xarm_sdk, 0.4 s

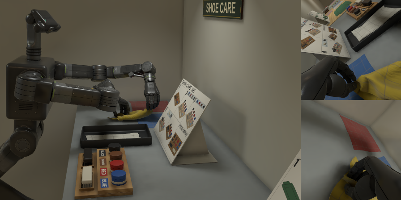R 419 238 14, 2 2 -100, 70 71 3, 16, tips 16 35 122, 20 65 124, 4 67 124, -13 66 122, -28 67 110. L 579 172 79, 0 -2 -100, 0 100 -2, 1, tips 15 -40 124, 21 -55 125, 4 -57 126, -12 -51 122, -28 -53 109. Base. Camera 327 -1640 602, 14 96 -25, 99 -14 0
right.set_servo_cartesian([419.0, 238.2, 13.8, 178.3, 0.1, 135.4])
right.set_gripper_position(141)
right.move_thumb(15.7, 35.1, 122.2)
right.move_index(20.5, 64.6, 124.2)
right.move_middle(4.2, 67.4, 124.4)
right.move_ring(-12.8, 65.9, 122.1)
right.move_little(-27.8, 67.4, 109.5)
left.set_servo_cartesian([578.7, 172.1, 79.0, -178.8, -0.1, -179.8])
left.set_gripper_position(12)
left.move_thumb(15.0, -40.0, 124.5)
left.move_index(21.4, -55.3, 125.0)
left.move_middle(4.5, -57.4, 125.7)
left.move_ring(-12.2, -51.1, 121.6)
left.move_little(-27.7, -53.1, 108.9)
base.move(0.0, 0.0, 0.0)

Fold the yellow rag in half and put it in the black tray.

right.set_servo_cartesian([418.8, 237.6, 12.3, 178.5, 0.1, 135.4])
right.set_gripper_position(342)
right.move_thumb(14.4, 17.2, 125.0)
right.move_index(21.2, 72.7, 126.2)
right.move_middle(4.2, 71.4, 125.4)
right.move_ring(-12.7, 70.8, 122.0)
right.move_little(-27.8, 73.3, 109.5)
left.set_servo_cartesian([578.7, 171.9, 79.0, -178.8, -0.1, -179.8])
left.set_gripper_position(0)
left.move_thumb(14.8, -41.0, 123.9)
left.move_index(21.1, -53.6, 124.8)
left.move_middle(4.5, -57.2, 125.7)
left.move_ring(-12.2, -51.0, 121.6)
left.move_little(-27.6, -53.1, 108.9)
base.move(0.1, 0.0, 0.0)
